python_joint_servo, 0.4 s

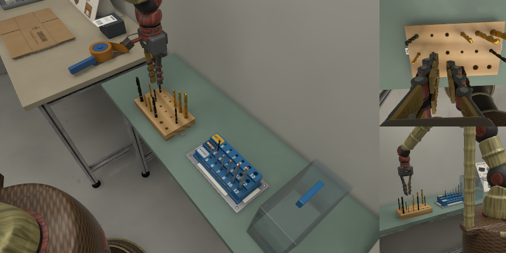R joints -39 22 24 81 0 52 26, 523 396 1022, 0 -1 -100, 23 -97 1, 12. Torso joints 261. Camera 360 -275 1576, 25 59 -77, 92 -40 -1
arm.servo_j([-0.678, 0.386, 0.426, 1.417, -0.006, 0.913, 0.448])
arm.gripper.move(0.012)
torso.move(0.261)

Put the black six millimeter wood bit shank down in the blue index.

arm.servo_j([-0.709, 0.454, 0.462, 1.397, 0.002, 0.825, 0.474])
